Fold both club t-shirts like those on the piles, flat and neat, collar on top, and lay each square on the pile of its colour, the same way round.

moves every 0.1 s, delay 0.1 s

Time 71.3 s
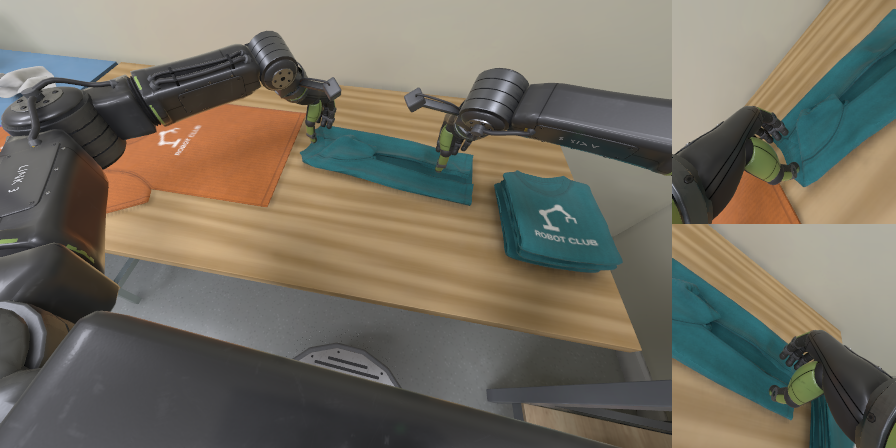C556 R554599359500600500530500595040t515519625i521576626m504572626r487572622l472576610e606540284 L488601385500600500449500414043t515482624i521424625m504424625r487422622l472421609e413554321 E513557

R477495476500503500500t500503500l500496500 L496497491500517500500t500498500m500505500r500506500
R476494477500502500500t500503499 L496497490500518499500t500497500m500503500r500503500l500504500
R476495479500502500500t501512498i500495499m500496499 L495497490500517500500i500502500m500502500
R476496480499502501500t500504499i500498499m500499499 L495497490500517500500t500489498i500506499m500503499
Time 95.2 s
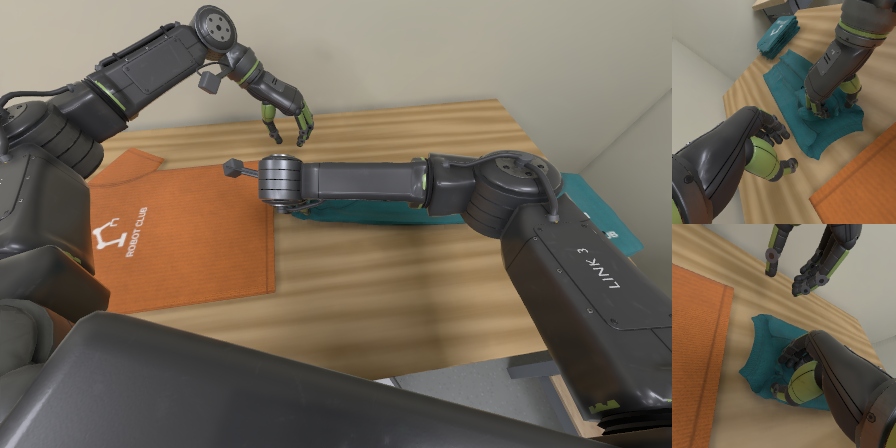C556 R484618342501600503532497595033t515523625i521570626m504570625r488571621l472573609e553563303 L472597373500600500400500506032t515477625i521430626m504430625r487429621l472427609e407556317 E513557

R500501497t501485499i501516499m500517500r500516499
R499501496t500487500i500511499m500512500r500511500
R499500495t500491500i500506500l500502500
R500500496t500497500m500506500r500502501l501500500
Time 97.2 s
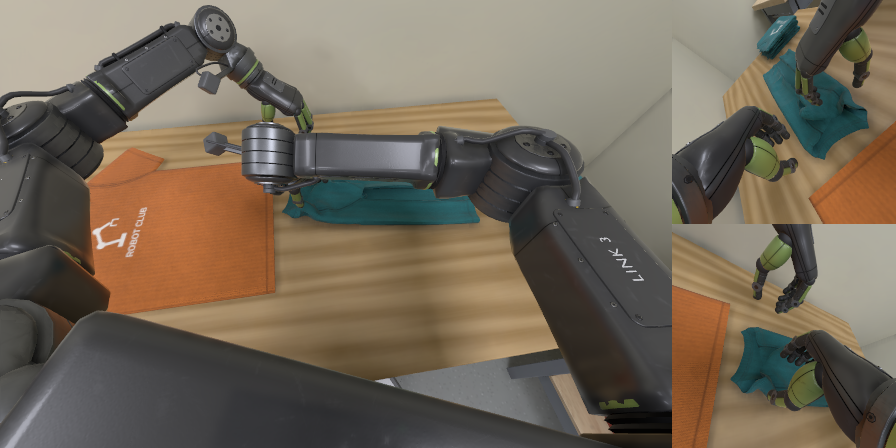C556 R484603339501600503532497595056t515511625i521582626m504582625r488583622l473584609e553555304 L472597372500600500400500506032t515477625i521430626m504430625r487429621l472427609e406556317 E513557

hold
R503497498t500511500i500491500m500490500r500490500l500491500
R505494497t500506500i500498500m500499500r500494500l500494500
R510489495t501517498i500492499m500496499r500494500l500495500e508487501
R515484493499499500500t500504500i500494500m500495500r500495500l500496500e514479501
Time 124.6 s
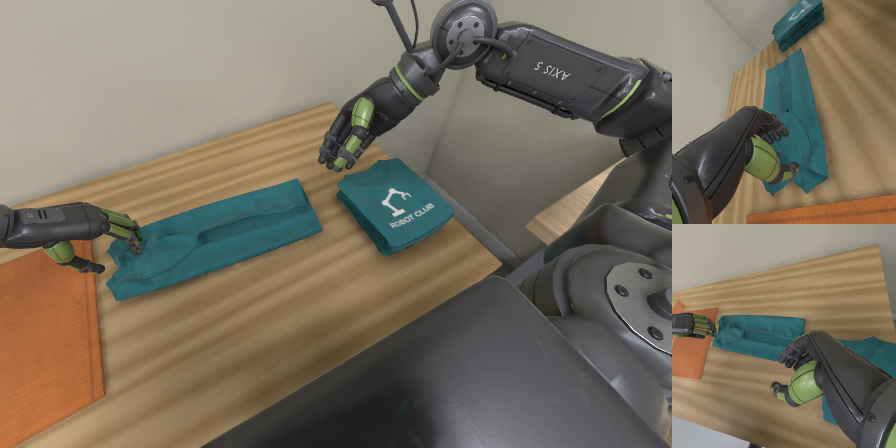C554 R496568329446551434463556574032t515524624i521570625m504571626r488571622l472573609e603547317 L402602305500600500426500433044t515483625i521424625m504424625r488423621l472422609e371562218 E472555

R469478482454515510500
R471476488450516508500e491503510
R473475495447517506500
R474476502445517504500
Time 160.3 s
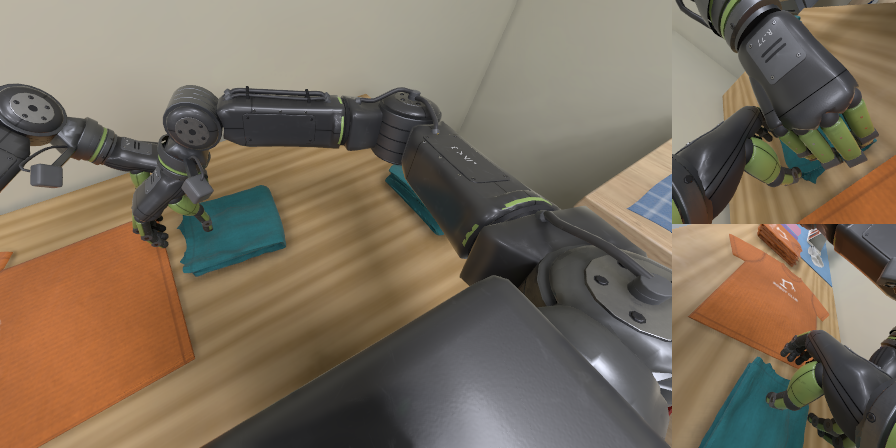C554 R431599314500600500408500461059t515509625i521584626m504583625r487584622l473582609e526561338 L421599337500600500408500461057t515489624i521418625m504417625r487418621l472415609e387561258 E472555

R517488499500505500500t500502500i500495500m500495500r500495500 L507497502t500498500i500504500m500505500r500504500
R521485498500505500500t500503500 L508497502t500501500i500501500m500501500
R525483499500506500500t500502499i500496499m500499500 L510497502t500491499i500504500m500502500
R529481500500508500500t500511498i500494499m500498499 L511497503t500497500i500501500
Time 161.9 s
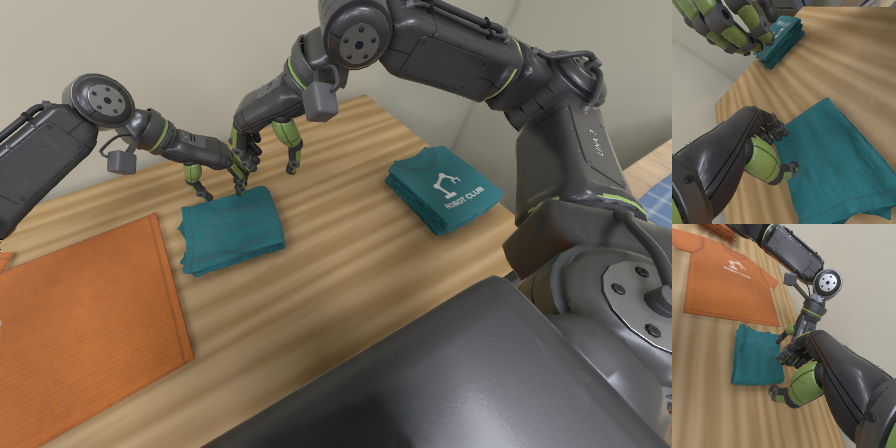C554 R475569329493600503401493511044t515517625i521576625m504577626r487577622l473579609e574548336 L442599340495600498407494463043t515482624i521424625m504424625r487423621l472421609e394560267 E472555

R529481518501511502500 L516501499e507496508
R528482519501511502500 L515501498500501501500
R528482521501510503500 L514501498500500502500
R527481522501510503500 L514501499499500502500
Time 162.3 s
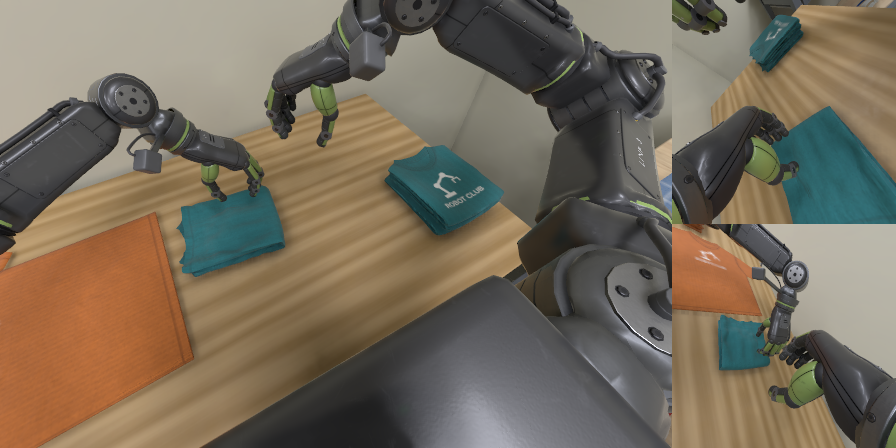C554 R487561338490599505404489527044t515517625i521576625m504577626r487577622l473579609e586546330 L449599340492600497407492463043t515482624i521424625m504424625r487423621l472421609e397558270 E472555

R527482523501511502500 L515502499499500502500
R527483524501511502500 L513503500500500502500
R526484525500510502500e515496488 L511504499500500502500
R524484525501509502500 L510506499499500502500
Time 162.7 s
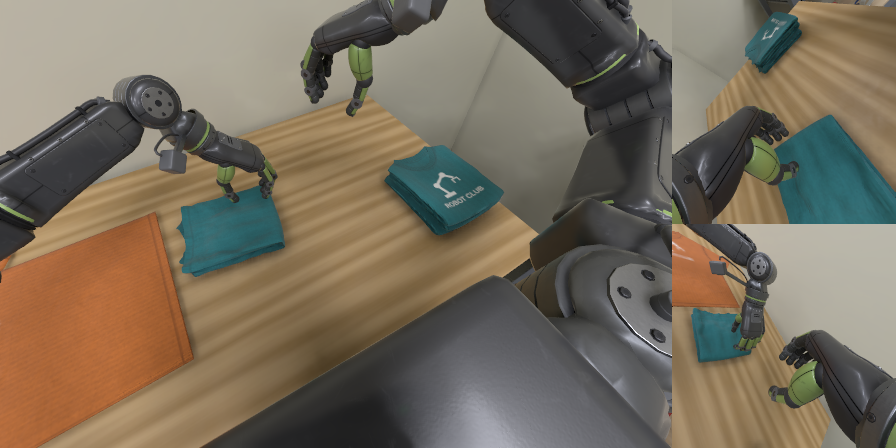C554 R499554348487599508410484541044t515517625i521576625m504577626r487577622l473579609e594545325 L455601341489599496408488463043t515482624i521424625m504424625r487423621l472421609e400558272 E472555

R522486523501509502500 L509506499499500502500
R519488521501508502500 L508506499499500502500
R516490519501507502500 L506505499
R513491516501506501500 L505504499500500501500
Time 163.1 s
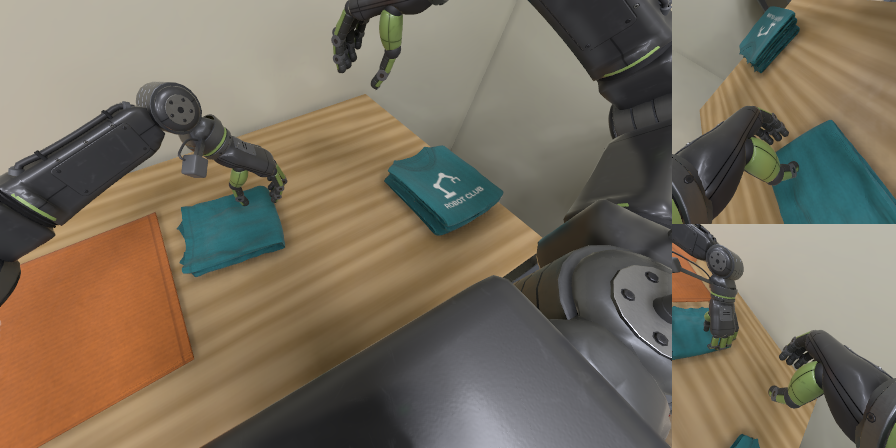C554 R508549359484598511417481552044t515517625i521576625m504577626r487577622l473579609e598544321 L458604341486599494408484463043t515482624i521424625m504424625r487423621l472421609e403558275 E472555

R509493512500505501500 L503503499500500501500
R506494509 L502502499
R504496505501502500500 L501501499500500501500
R502497502 L501500498
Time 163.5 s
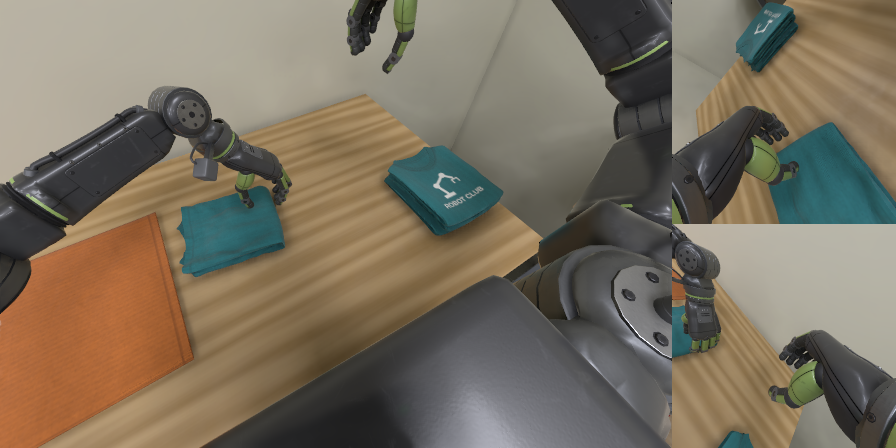C554 R513546366483598512421480558044t515517625i521576625m504577626r487577622l473579609e599544320 L460606341484599493409483463043t515482624i521424625m504424625r487423621l472421609e404559275 E472555

hold
hold
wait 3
R498499498 L498498499
hold
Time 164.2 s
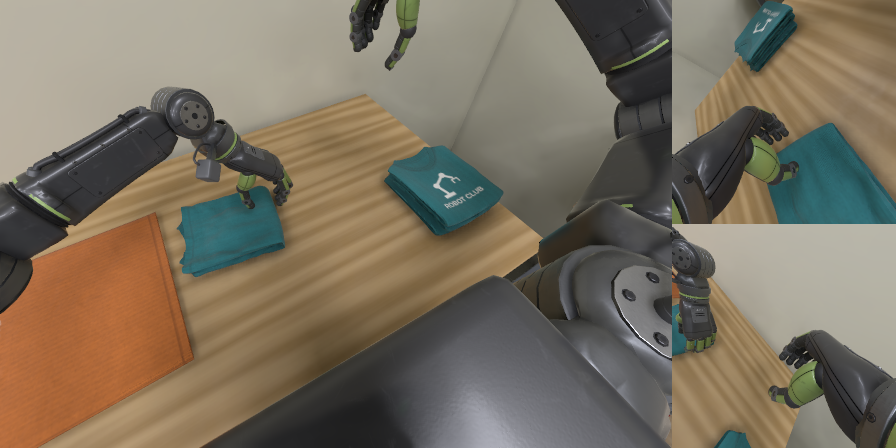C554 R514546367483598513422479559044t515517625i521576625m504577626r487577622l473579609e599544320 L460606341483598493409482463043t515482624i521424625m504424625r487423621l472421609e404559276 E472555

hold
hold
E498499
E482493
E453481
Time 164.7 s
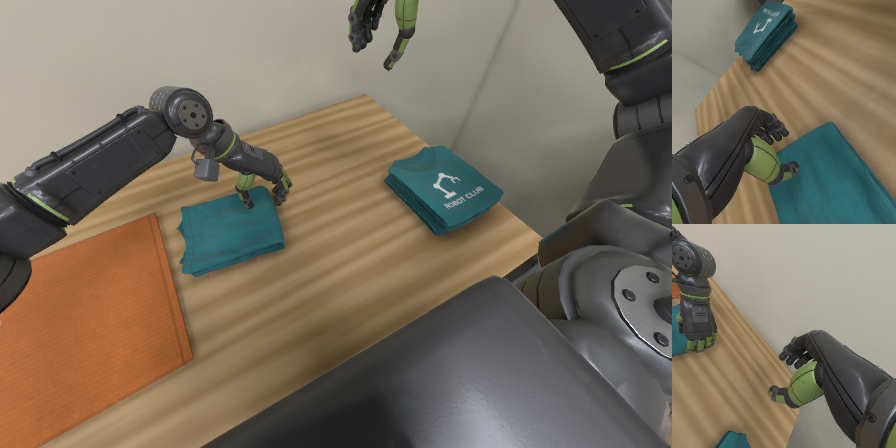C554 R513546367483598513422479559044t515517625i521576625m504577626r487577622l473579609e599544321 L460606341484598493409482463043t515482624i521424625m504424625r487423621l472421609e404559275 E472555

E419466
E391453
E375447
E376447
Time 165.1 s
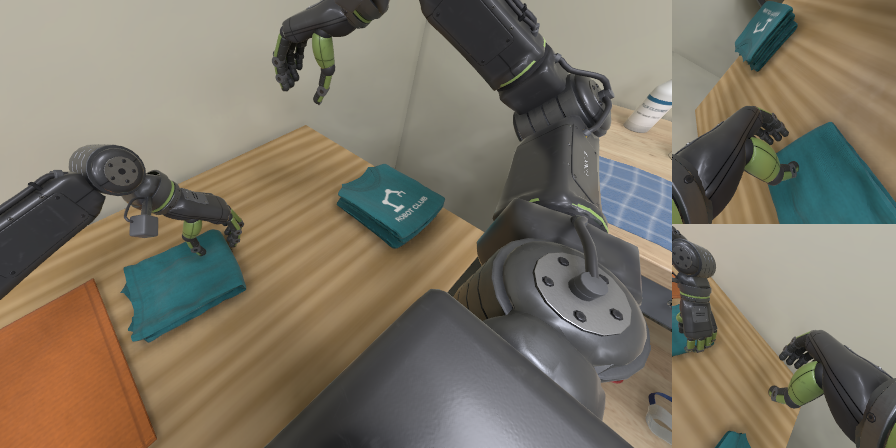C547 R476548363481598508409479535044t515517625i521576625m504577626r487577622l473579609e571546343 L431608324486598489422482439043t515482624i521424625m504424625r487423621l472421609e396561245 E456548

E393455
E425468
hold
hold
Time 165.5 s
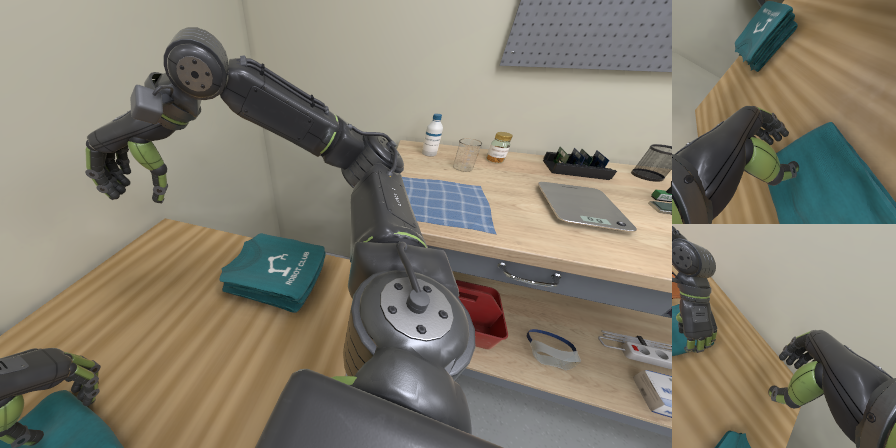C536 R417552335479598498403479489044t515517625i521576625m504577626r487577622l473579609e511551361 L396612280493598484459482410043t515482624i521424625m504424625r487423621l472421609e401565194 E429537

hold
hold
hold
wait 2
E507501
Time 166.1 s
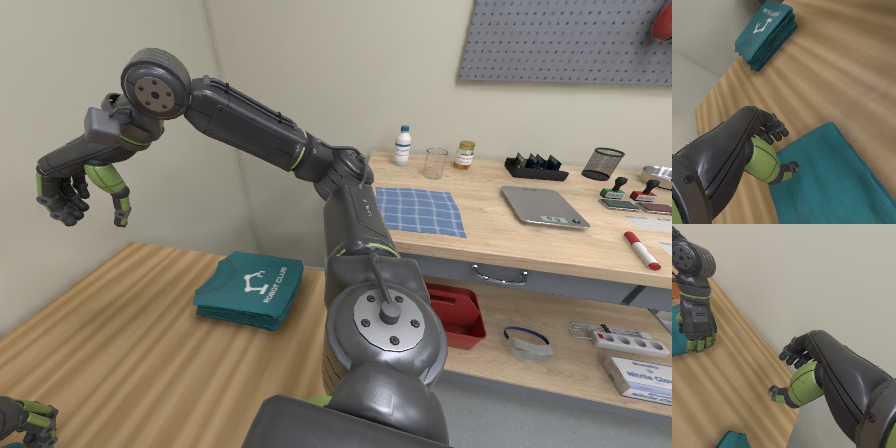C534 R411553329479598497404479483044t515517625i521576625m504577626r487577622l473579609e503551361 L393613273494598483465482408043t515482624i521424625m504424625r487423621l472421609e403566187 E425535

E527506
E558512
E591520
E620526
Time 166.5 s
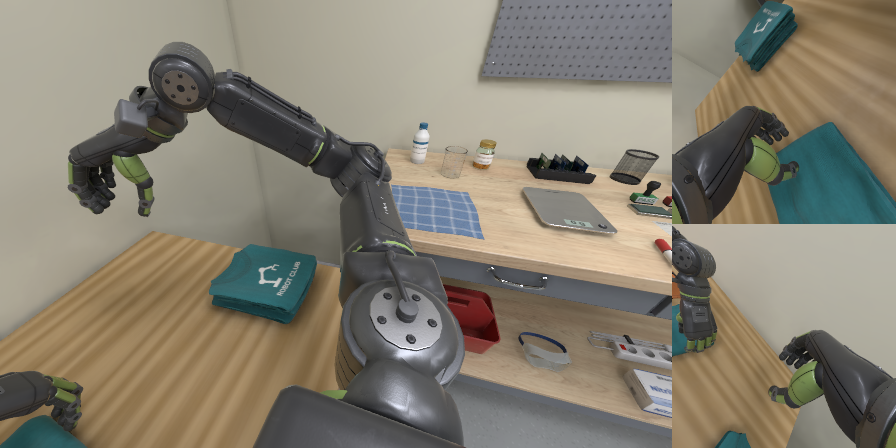C535 R421552338479598498403479492044t515517625i521576625m504577626r487577622l473579609e515551360 L398612283492598484456482412043t515482624i521424625m504424625r487423621l472421609e400565197 E430536

E640530
E650532
E647531
L500499498 E633528
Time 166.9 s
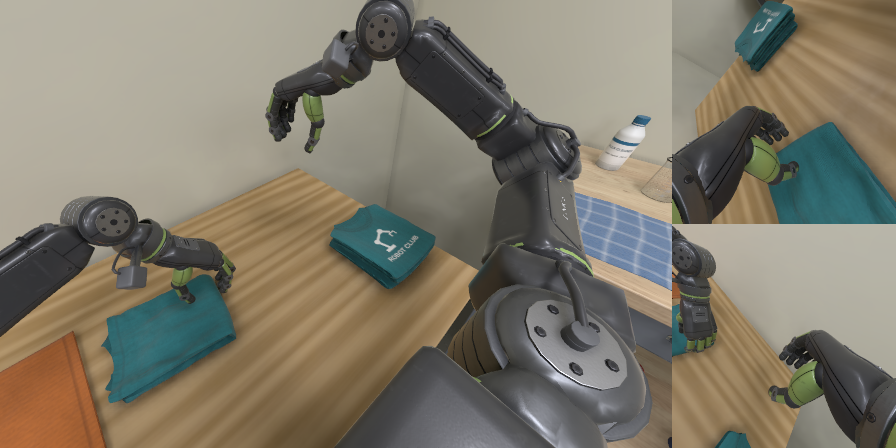C542 R491550364482598510413479545044t515517625i521576625m504577626r487577622l473579609e583548333 L442610330485598491416482449043t515482624i521424625m504424625r487423621l472421609e398563256 E462543

E608523
E574516
hold
hold
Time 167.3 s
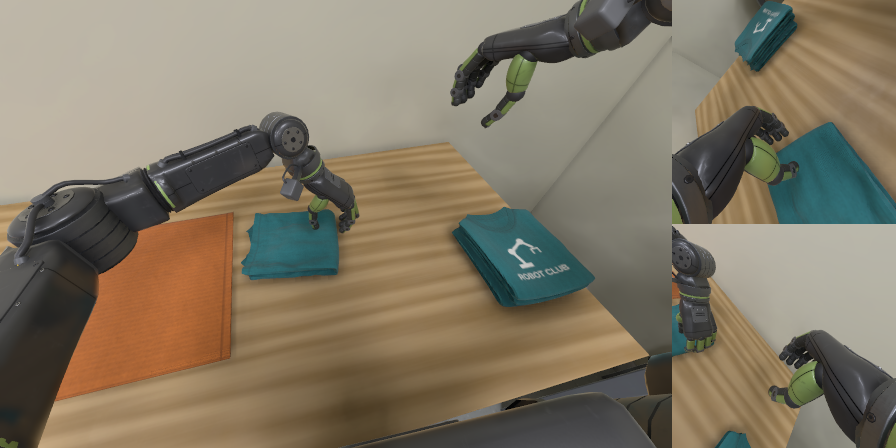C548 R557547353489598517446479581044t515517625i521576625m504577626r487577622l473579609e623546281 L498608346482598499402482496043t515482624i521424625m504424625r487423621l472421609e424561303 E492549

hold
hold
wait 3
L500500499t500497500i500501500m500501500r500503500l500503500
L500502499t501486498i500507499m500504499
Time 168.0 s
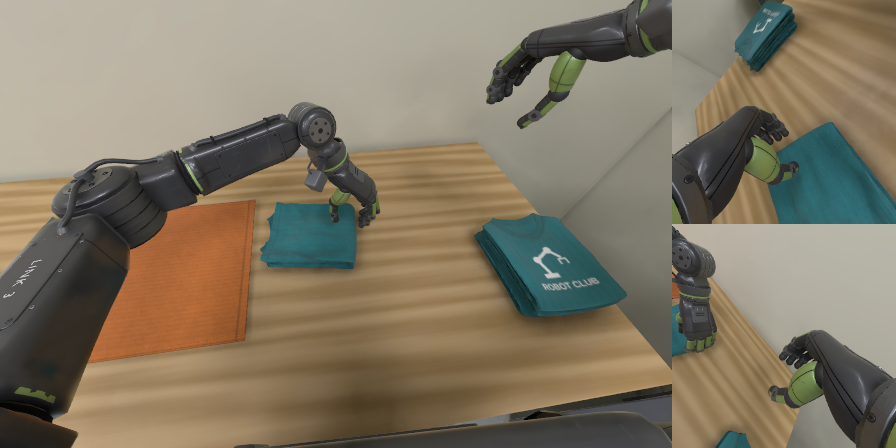C549 R564547349490598518451479584044t515517625i521576625m504577626r487577622l473579609e625546274 L505608346482598500402482502043t515482624i521424625m504424625r487423621l472421609e428561308 E495550

L500505499t500494500i500503500m500502500l500503500
L501507499500500501500t501484497i500509499m500506499
L501509499t499506501i500499500m500501500
L501510499500500501500i500498500
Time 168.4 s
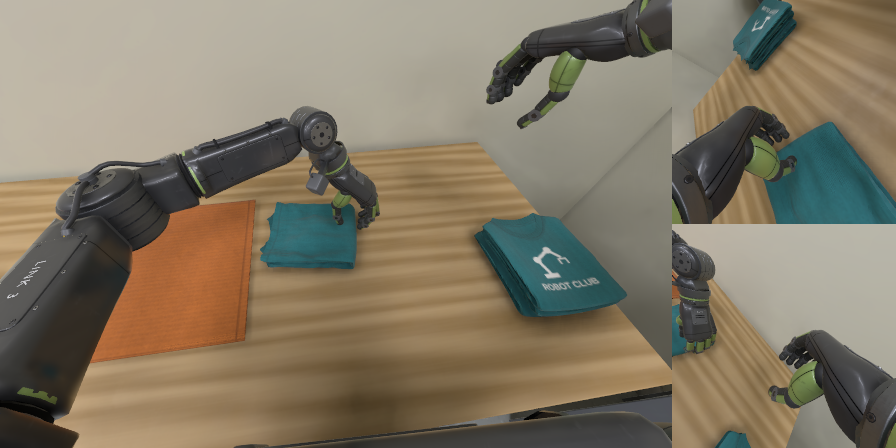C549 R564547349490598518451479584044t515517625i521576625m504577626r487577622l473579609e625546274 L506610346482598500402482502029t516472623i521429625m504427625r487426621l472424609e429562308 E495550

L501510499500500502500i500496501
L502509499
L502509499500500501500
L501510500
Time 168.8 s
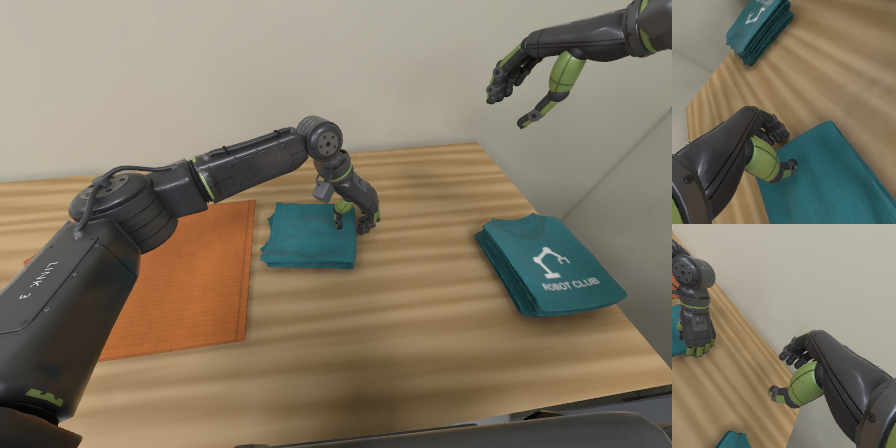C549 R564547349490598518451479584044t515517625i521576625m504577626r487577622l473579609e625546274 L506614346479598500402479502036t515479624i521427625m504428625r487426621l472425609e431564308 E495550

L501509500501500501500
L501508499
L501505499500500501500
L500503499
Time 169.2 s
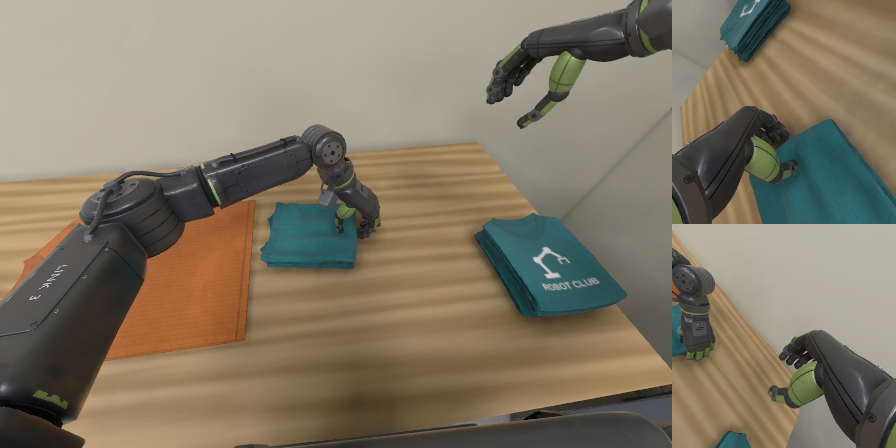C549 R564547349490598518451479584044t515517625i521576625m504577626r487577622l473579609e625546274 L507619347478598501402478502037t515479624i521427625m504428625r487426621l472425609e433565308 E495550

hold
hold
hold
L499500499500500497500
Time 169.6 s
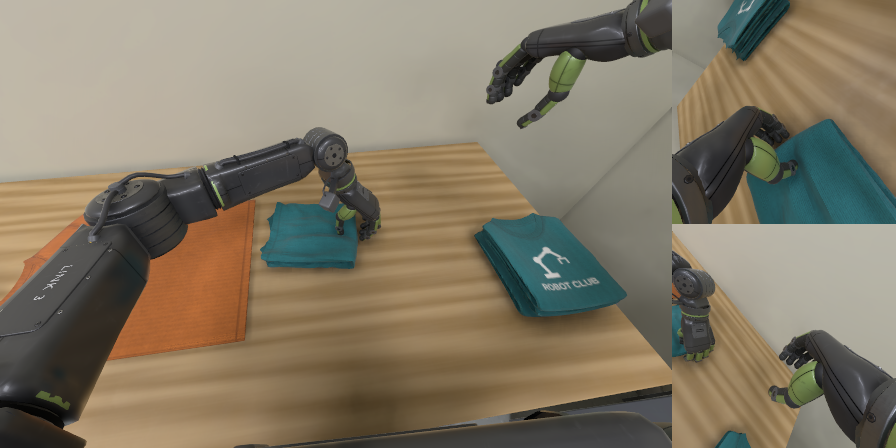C549 R564547349490598518451479584044t515517625i521576625m504577626r487577622l473579609e625546274 L507620347477597500403477502037t515479624i521428625m504428625r487426621l472425609e433566308 E495550

L498501499500500494500
L497501499500500493500
L498502499500500493500e490505497
Li501499500
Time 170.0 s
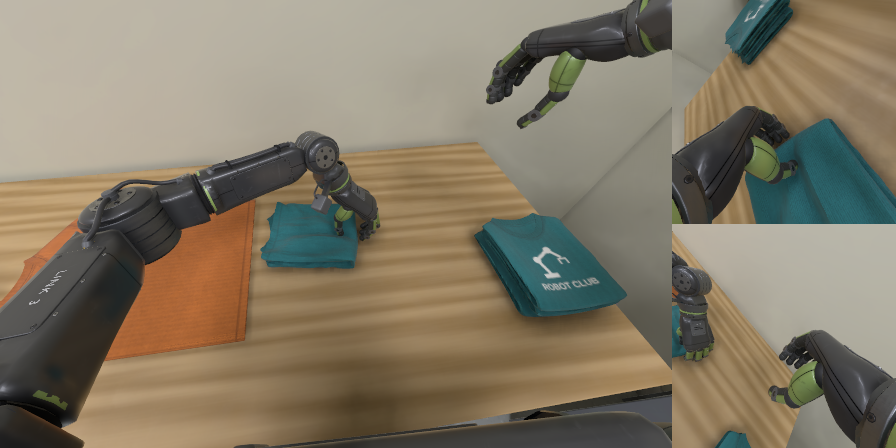C549 R564547349490598518451479584044t515517625i521576625m504577626r487577622l473579609e625546274 L507620347485599500401485502037t515480624i521428625m504428625r487426621l472425609e430568307 E495550

Lt501499500
hold
L499500499i500498500
Lt500495500i500504500m500504500r500505500l500505500
L498500499500500501500
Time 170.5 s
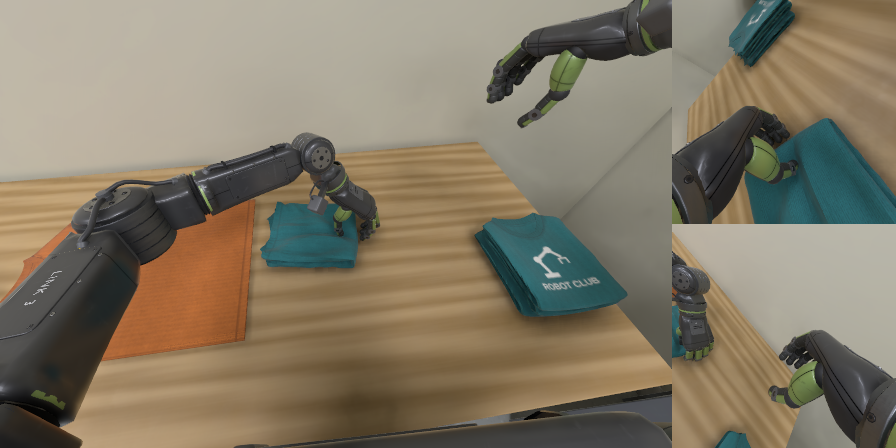C549 R564547349490598518451479584044t515517625i521576625m504577626r487577622l473579609e625546274 L507620347487599500401487502037t515480624i521428625m504428625r487426621l472425609e429568307 E495550

L497500499500500502500t500495500m500504500r500505500l500506500
L497500499500500503500t500495500i500505500m500504500r500505500l500505500
L497500499500500503500t500495500m500504500r500505500l500505500
L497500499501500503500t500495500i500504500m500504500r500505500l500505500
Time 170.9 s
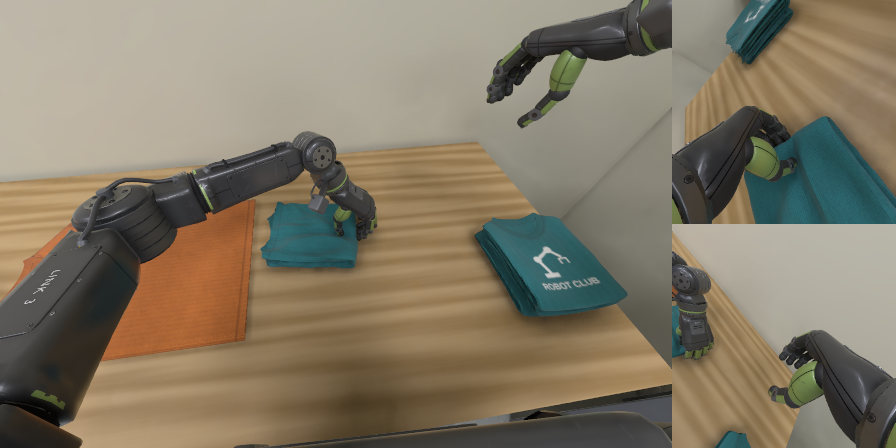C549 R564547349490598518451479584044t515517625i521576625m504577626r487577622l473579609e625546274 L506620347484599500401484502027t515475624i521433625m504433625r487433621l472432609e429567307 E495550

L496500499501500503500t500495500i500505500m500504500r500505500l501505500
L496500499500500503500t500495500m500504501r500505500l501505500
L496500499t500495500i500505500m500504501r500505500l500505500
L496500499500501502500t500494500i500505500m500505500r500505500l500505500
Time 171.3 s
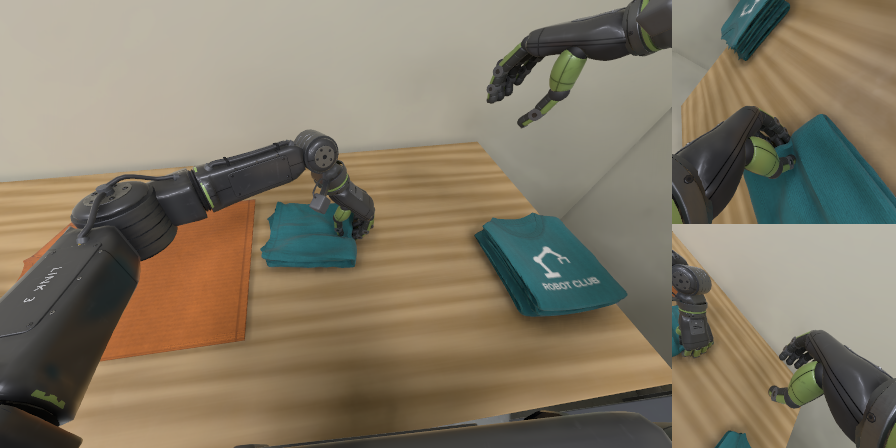C549 R564547349490598518451479584044t515517625i521576625m504577626r487577622l473579609e625546274 L505620347480598500402480502017t515470625i521438625m504438625r487439622l473438609e430566307 E495550

L496500499500501503500t500494500i500505500m500506500r500505500l500505500
L497500499500500503500t500494500i500506500m500506500r500505500l500505500
L496500500500499503500t501493500i500506500m500506500r500505500l500505500
Lt501492499i499507499m500507499r500505500l500505500
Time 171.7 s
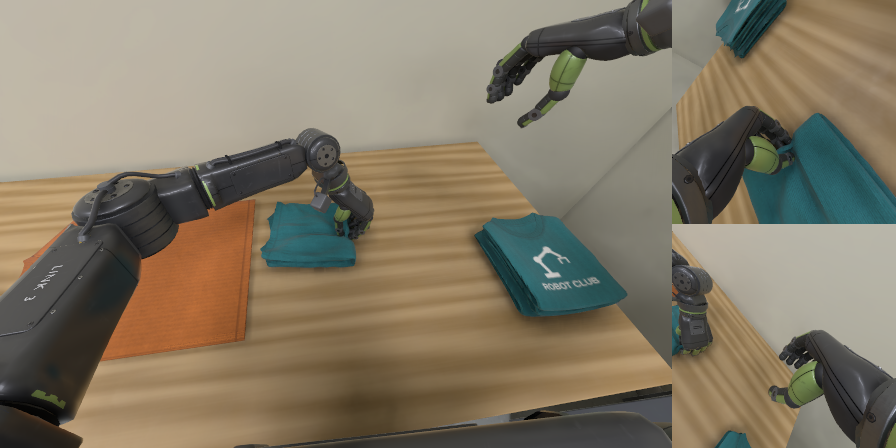C549 R564547349490598518451479584044t515517625i521576625m504577626r487577622l473579609e625546274 L504620347477597500403477502008t514466625i522443626m504443626r487445622l472444609e430565308 E495550

Lt501491499i499508499m500507499r500506500l500505500
Lt501495499i500508498m500507499r500506500l500504500
Li500508498m500507499
Lt502484495i499509497m500505497
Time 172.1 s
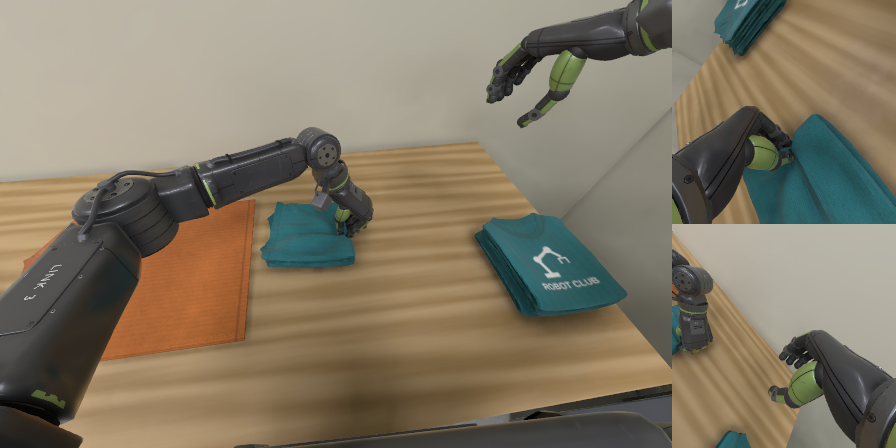C549 R564547349490598518451479584044t515517625i521576625m504577626r487577622l473579609e625546274 L503620347476597500403476502002t514465626i521448626m504449627r487451622l472450609e431565308 E495550

Lt503472490i498511495m501506496
Lt504464486i498515493m501508495
hold
hold
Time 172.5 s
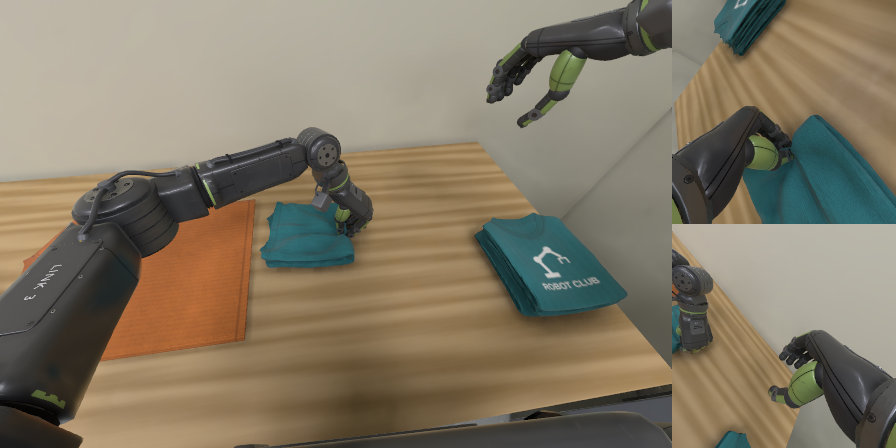C549 R564547349490598518451479584044t515517625i521576625m504577626r487577622l473579609e625546274 L503620347476597500403476502000t514463626i521448626m504448626r487453622l472451609e431565308 E495550

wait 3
L499499499
L499496499
L498491499501501501500
L498487499
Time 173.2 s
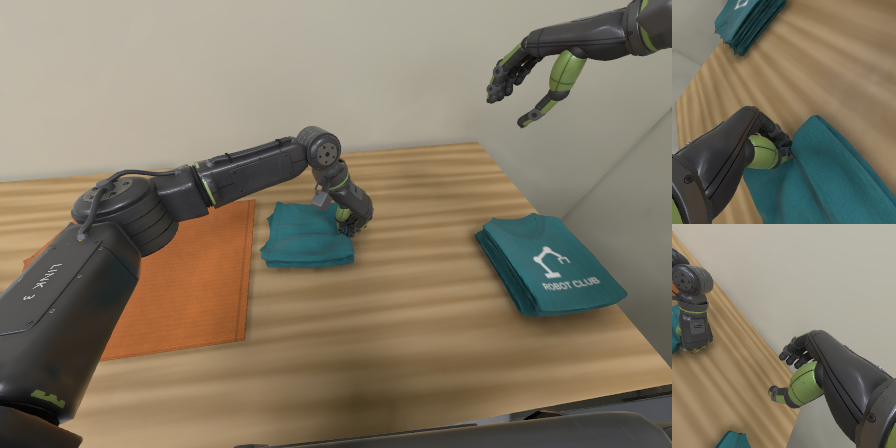C549 R564547349490598518451479584044t515517625i521576625m504577626r487577622l473579609e625546274 L503619347475597500403475502000t514462626i521447626m504448627r487453622l472451609e431565308 E495550

L498484499500500501500
L497483499
L496483499
L496483499
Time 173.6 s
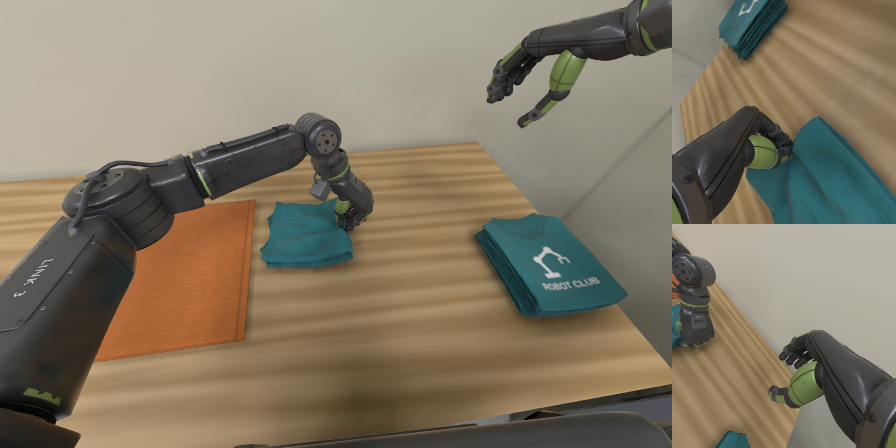C549 R564547349490598518451479584044t515517625i521576625m504577626r487577622l473579609e625546274 L503613347474597501403474502000t514462626i521447626m504448627r487453622l472451609e430561308 E495550

L496483500
L495483499
L495485499
L495486499
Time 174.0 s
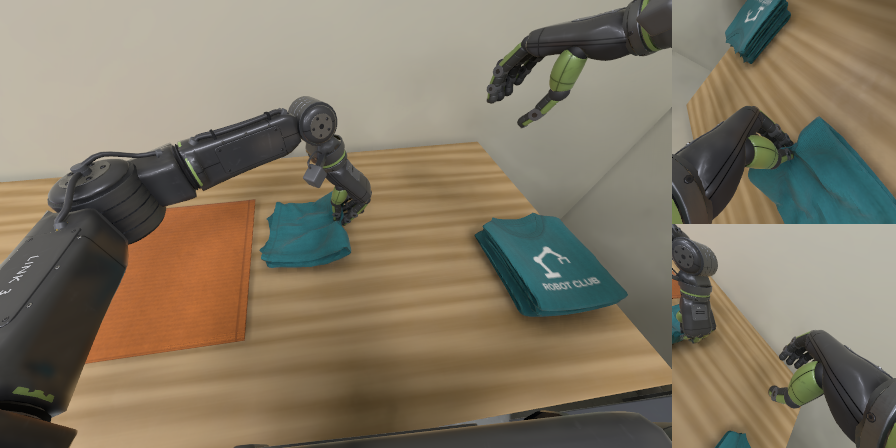C549 R564547349490598518451479584044t515517625i521576625m504577626r487577622l473579609e625546274 L501606347474597500403474502000t514462626i521447626m504448627r487453622l472451609e429558308 E495550

L496489499
L497493499
hold
L499498500
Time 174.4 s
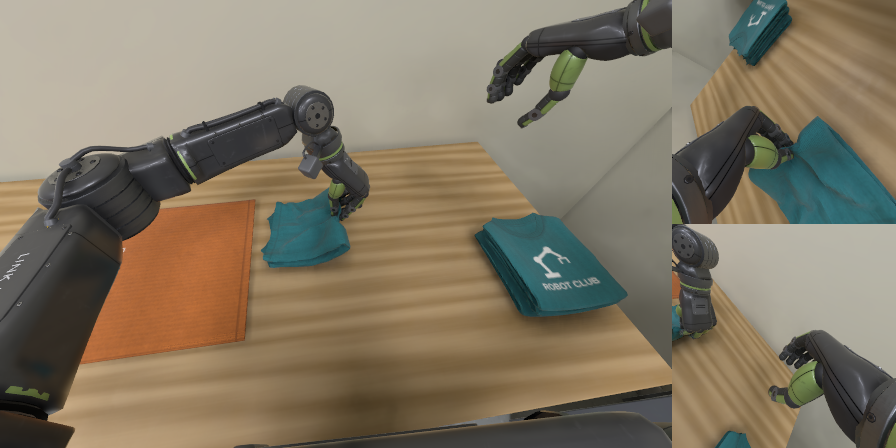C549 R564547349490598518451479584044t515517625i521576625m504577626r487577622l473579609e625546274 L500603347474597500403474502000t514462626i521447626m504448627r487453622l472451609e428556308 E495550

hold
hold
hold
L498497498
L496495499
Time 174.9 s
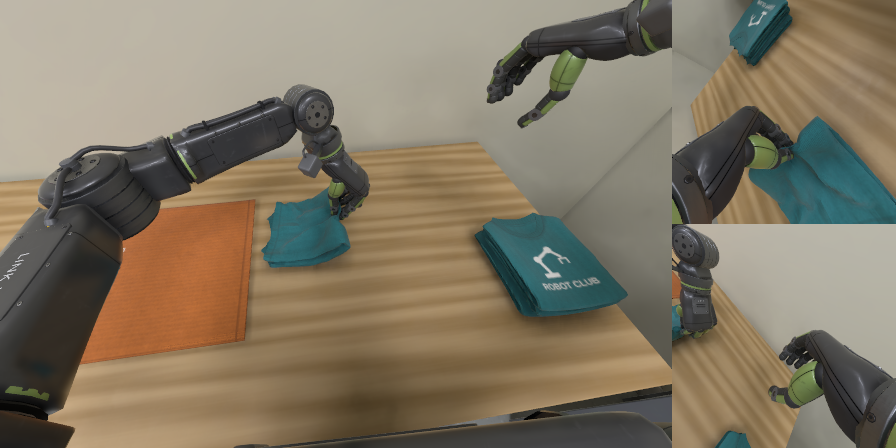C549 R564547349490598518451479584044t515517625i521576625m504577626r487577622l473579609e625546274 L500603347474597500403474502000t514462626i521447626m504448627r487453622l472451609e428556308 E495550

L494491499500500499500e495494499
L491487499e492493498
L488483499500500498500e490493498
L486481500500500497500e489493498
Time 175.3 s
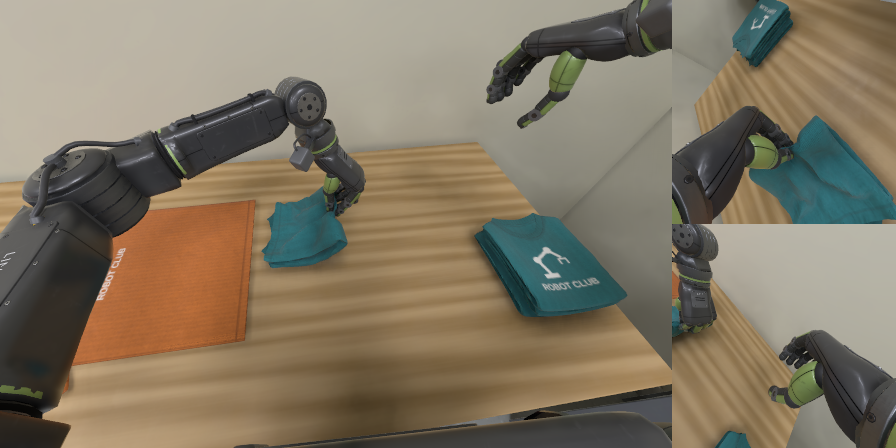C549 R564547349490598518451479584044t515517625i521576625m504577626r487577622l473579609e625546274 L497599347475597500403475502000t514462626i521447626m504448627r487453622l472451609e425554308 E495550

L484479500500500497500
L484478499500500498500
L484478499500500497500
L483479500500500497500
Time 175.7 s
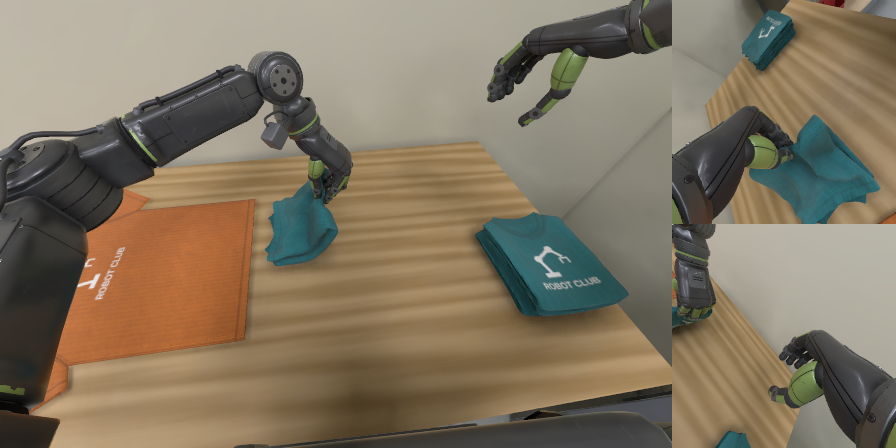C549 R564546349490598518451479584044t515517625i521576625m504577626r487577622l473579609e625546274 L491589347479598500402479502000t514462626i521447626m504448627r487453622l472451609e420551306 E495550

L482479500500500497500
L482479499500500497500
L480480499500500497500
L479480499500500496500
